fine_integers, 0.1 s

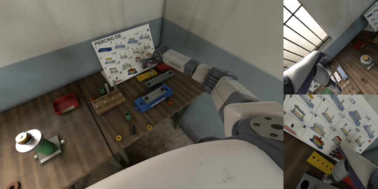R 702 -336 917, 0 1 -100, 99 11 0, 70, tips 15 4 125, 24 89 126, 7 89 125, -10 40 66, -21 39 60. L 358 515 1380, 0 0 -100, -100 0 0, 96, tips 15 12 123, 21 -106 124, 4 -106 125, -13 -107 122, -28 -104 102. Base. Head -24 53. Camera 117 -30 1513, 55 -24 -80, -41 -91 0
70232,-33564,91683,-20879,-23338,-70,7016,1538,412,12463,2396,8913,12557,656,8943,12523,-963,4004,6571,-2104,3875,5972,35751,51467,137980,-22207,22216,14,9600,1500,1197,12309,2112,-10565,12424,399,-10619,12530,-1257,-10691,12154,-2816,-10436,10223,0,0,0,-4200,9295

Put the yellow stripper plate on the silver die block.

70881,-33854,88983,-21431,-22912,-101,7023,1544,420,12465,2381,8884,12486,654,8961,12525,-966,4009,6568,-2080,3867,5979,35749,51449,137984,-22209,22217,10,9600,1500,1197,12309,2112,-10565,12424,399,-10619,12530,-1257,-10691,12154,-2817,-10436,10223,-2,-1,0,-4196,9295
